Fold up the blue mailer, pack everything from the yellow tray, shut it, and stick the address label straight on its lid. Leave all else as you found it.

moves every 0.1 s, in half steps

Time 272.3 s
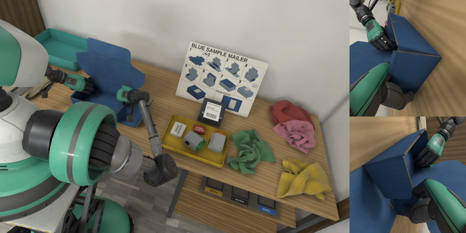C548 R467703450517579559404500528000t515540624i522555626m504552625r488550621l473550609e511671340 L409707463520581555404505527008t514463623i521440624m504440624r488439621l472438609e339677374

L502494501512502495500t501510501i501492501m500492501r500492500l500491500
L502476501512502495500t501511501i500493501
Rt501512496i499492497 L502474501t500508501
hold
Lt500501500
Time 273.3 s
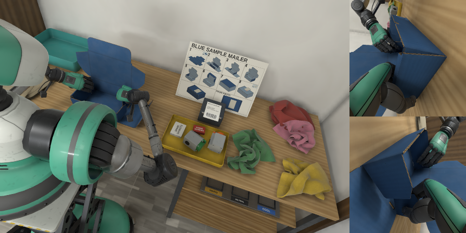C548 R467703450517579559404500528000t515540624i521555626m504552625r488550621l473550609e511671339 L409703463523578558404506529026t515473624i521430625m504434626r488434621l473433609e338677372

L498506499486504492500t500491500m500499500r500504500l500505500
L498508499488502493500t500498499i500503499m500501499r500503500
Lt501488496i500510498m500504498
Lt503477490i500516496m500508497r500504499
Lt504470485i499518494m500510496r501505498
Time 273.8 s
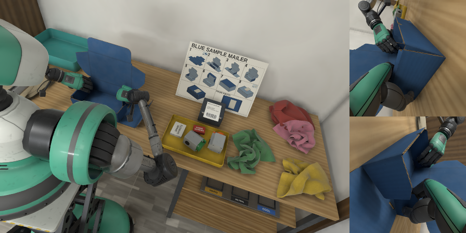C548 R467703451517579559404500528000t515540624i521555626m504552625r488550621l473550609e511671340 L408705462526581553405512529006t516460621i521441623m504439623r487438621l473436609e338677373

Lt503474487i499512495r501506498
Lt503476489i499512496m500508498l500502500
L504504500
L504512500499500502500t504475488i500513496m501509498l500503499
L504518500501500503500t504473487i500514495m501510497
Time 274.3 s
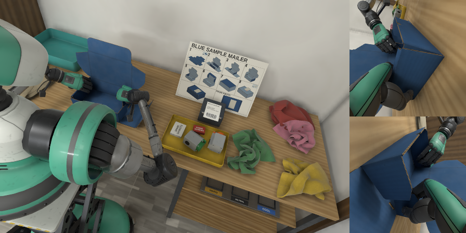C548 R468703450517579559404500528000t515540624i521555626m504552625r488550621l473550609e511671340 L408705462526581553405511529004t515460621i521442624m504441624r488439621l472437609e338677373

L504526500
L504528500
Lt505472485i499515494r500503499
Ll501501500
L503526502
hold
L503528502496500502500t505475488i500513495m500508497
L504534500495500504500t504481493i501510497m500506498r500502500l500501500
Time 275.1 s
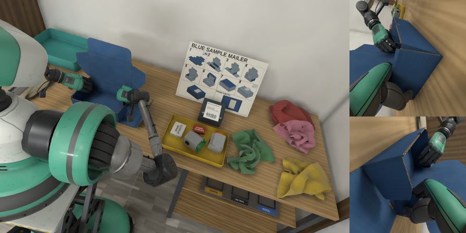C548 R468703450517579559404500528000t514540624i521555626m504552625r488550621l473550609e511671340 L408705462526580554405511529003t514460621i520442624m504441624r488439621l472437609e338677373

L504542500494502506500t503486495i501507498m501505498r500501500
L504546500493502508500t504489496i500506498m501504498
L503544499495502509500t504490497i500504499m500503499
L503546502t505491497i500503499
L502546504501502505500t505492498i500502499m500502500
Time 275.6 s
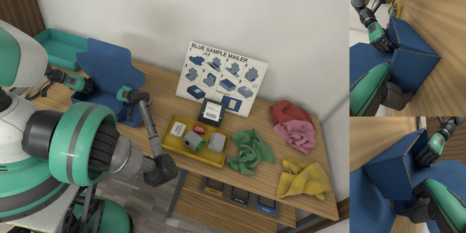C548 R468703450517579559404500528000t514540624i521555626m504552625r488550621l473550609e511671340 L409707462522583551405507529005t511462622i521443624m504442624r488440621l472438609e339676375

R500504504 L500504504500500500500
hold
Lm500503499
Lt503491498
Lt502491498
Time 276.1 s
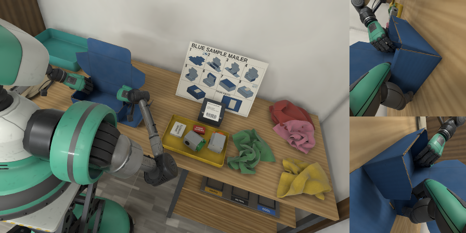C548 R468703451517579559404500528000t515540624i521555626m504552625r488550621l473550609e511671340 L409707462521584550404507529006t513462623i521442624m504441625r488440621l472438609e339676375

R501504503500500500500 Li500503500
hold
R499504502 Lt502492497
L502508501
L502516501502502501500
Rt500513495m500497498r500499500 L500524500503504502500t501493498
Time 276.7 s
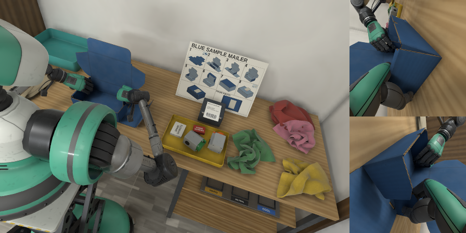C548 R468703450517579559404500528000t515540624i521555626m504552625r488550621l473550609e511671340 L409707462521584551405507529005t513463623i521442624m504442625r488440621l472438609e339676375

L500528500
L501534503t503492498
L501536503i500502499
L500538504502502501500
L500538504
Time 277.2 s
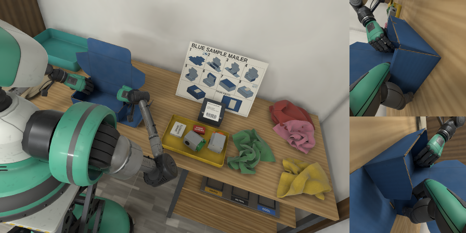C548 R468703450517579559404500528000t514540624i521555626m504552625r487550622l473550609e511671340 L409708462520584550405506529006t512463623i521443624m504443624r488440621l472438609e339676376

L500540504
Rr500498499
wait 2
L500540504t505482494i499506498m501504499r500501500
L500542504t506471486i499513495m501507497r500503499l501501500
Lt507466482i499515493m501509496r500503499
Lt507466482i500515493m500509496r500503499
L500542504l500501500
hold
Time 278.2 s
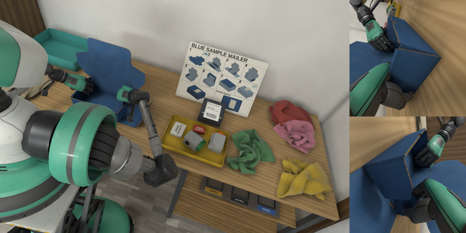C548 R468703450517579559404500528000t514540624i521555626m504552625r487550621l473550609e511671340 L409708462520584550404505529003t513462623i522445624m504443624r488442620l473439609e340675376

hold
L499536502t503482493i498507497m500505498r500501500
L498528499t500499500i499500500m500501500r500501500
L498520499t500501500i500499500m500499500r500499500l500499500
L497510501t500501500i501499500m500498500r500498500l500497500
L497492501t501501500i501498500m500498500r500497500l500497500
